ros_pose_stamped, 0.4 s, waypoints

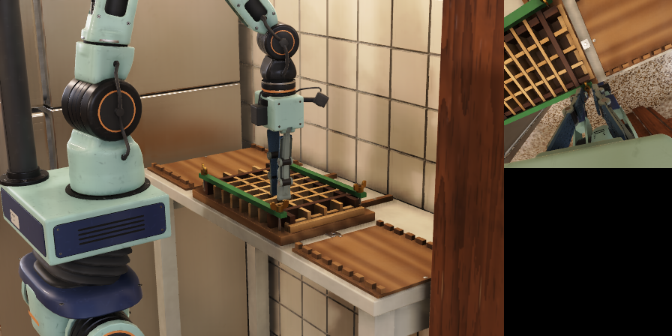R 347 -76 104, 0 0 -100, -17 -99 0, 20. Base. Camera -465 -1295 590, 50 81 -29, 85 -53 -3
pose: {position: {x: 0.3469, y: -0.0760, z: 0.1044}, orientation: {x: 0.997, y: -0.083, z: -0.001, w: 0.001}}
gripper: {position: 0.0204}
base: {forward: 0.0000, left: 0.0000, turn_left: 0.000}

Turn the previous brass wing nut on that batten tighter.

pose: {position: {x: 0.3473, y: -0.0736, z: 0.0853}, orientation: {x: 0.996, y: -0.084, z: 0.004, w: 0.003}}
